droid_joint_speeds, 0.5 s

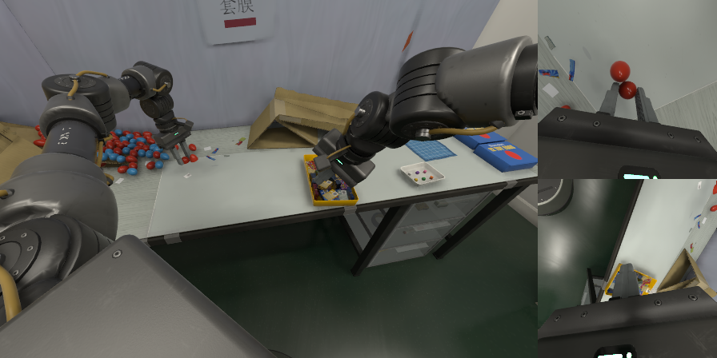R joints 129 -11 -125 92 -23 21 -145, 495 154 237, 12 40 -91, 11 90 41, 0. L joints 100 66 -113 51 -84 22 170, 462 663 91, 2 -18 -98, -100 -9 0, 30. Torso joints 645. Camera 118 46 594, 60 41 -69, 56 -83 0

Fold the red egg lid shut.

[-0.30, -0.08, 0.08, -0.21, 0.23, -0.54, 0.07, 1.00, 0.19, -0.28, -0.33, 0.27, 0.13, 0.58, -0.25, 0.79, 0.000]
